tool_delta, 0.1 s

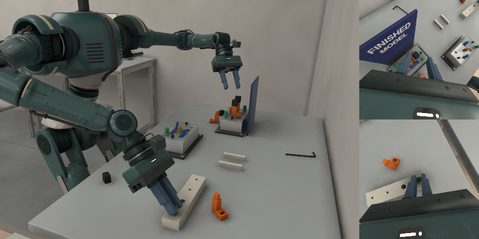R -10 393 512, 56 76 -34, -52 0 -86, 13. L 205 265 1086, 16 76 -62, -97 1 -25, 40. Base. Camera 438, 0 35 94, 100 -1 0

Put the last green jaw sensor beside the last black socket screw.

R501500498500500500487 B500500500
